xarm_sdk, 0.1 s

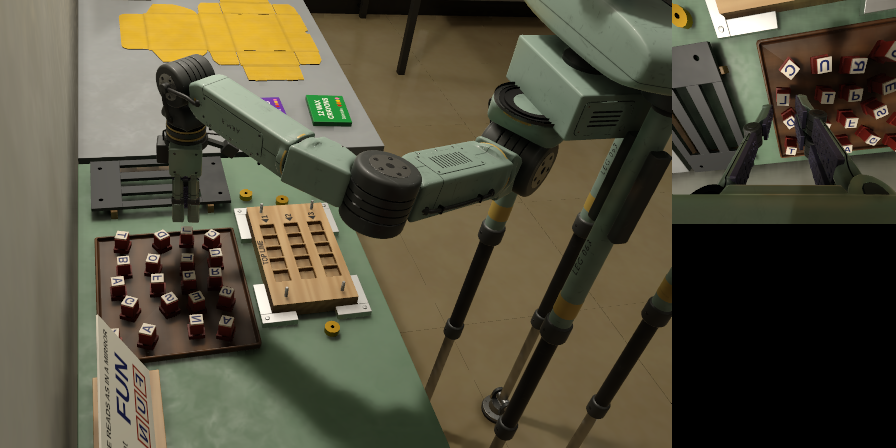R 766 -123 96, 0 0 -100, 15 99 0, 28. Base. Camera 881 838 879, -30 -71 -63, -95 28 14
arm.set_servo_cartesian([765.8, -122.5, 95.7, 179.8, 0.0, 171.3])
arm.set_gripper_position(199)
base.move(0.0, 0.0, 0.0)

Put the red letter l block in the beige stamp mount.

arm.set_servo_cartesian([765.8, -122.5, 79.7, 179.8, 0.0, 170.3])
base.move(-0.1, -0.1, 0.0)
